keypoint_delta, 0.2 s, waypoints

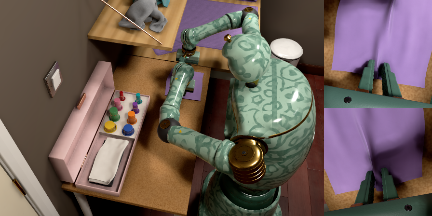R 144 1097 1175, -2 100 -7, -98 -1 21, 15. L 115 1095 1024, 5 94 33, 98 2 -20, 15. Base. Camera 1113, 1 76 65, 100 -2 0

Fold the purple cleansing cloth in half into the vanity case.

R500502500495501502504501500 L499502502497501498506501496 B500500500
